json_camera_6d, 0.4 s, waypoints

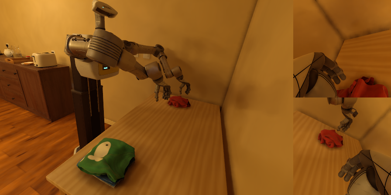R 95 4 906, -8 92 39, 77 -19 61, 53, tips 13 16 134, 25 85 136, 6 85 135, -11 86 131. L 355 -44 1273, -8 92 38, -96 4 -29, 50, tips 13 -18 134, 25 -84 136, 6 -85 135, -11 -86 131. Base. Camera 1313, 8 -92 -39
{"right": {"position": [0.095, 0.004, 0.906], "rotation": [-0.638, -0.349, 0.686, 0.766, -0.195, 0.613], "gripper": 0.053, "thumb": [0.013, 0.016, 0.134], "index": [0.025, 0.085, 0.136], "middle": [0.006, 0.085, 0.135], "ring": [-0.011, 0.086, 0.131]}, "left": {"position": [0.355, -0.044, 1.273], "rotation": [0.286, 0.390, -0.875, -0.955, 0.042, -0.293], "gripper": 0.050, "thumb": [0.013, -0.018, 0.134], "index": [0.025, -0.084, 0.136], "middle": [0.006, -0.085, 0.135], "ring": [-0.011, -0.086, 0.131]}, "base": [0.000, 0.000, 0.000]}

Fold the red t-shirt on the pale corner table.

{"right": {"position": [0.096, 0.005, 0.906], "rotation": [-0.638, -0.350, 0.686, 0.766, -0.195, 0.613], "gripper": 0.053, "thumb": [0.013, 0.016, 0.134], "index": [0.025, 0.085, 0.135], "middle": [0.006, 0.086, 0.135], "ring": [-0.011, 0.086, 0.131]}, "left": {"position": [0.373, -0.025, 1.266], "rotation": [0.517, 0.371, -0.772, -0.853, 0.140, -0.503], "gripper": 0.043, "thumb": [0.014, -0.024, 0.134], "index": [0.025, -0.079, 0.135], "middle": [0.006, -0.083, 0.135], "ring": [-0.011, -0.082, 0.131]}, "base": [0.000, 0.000, 0.000]}
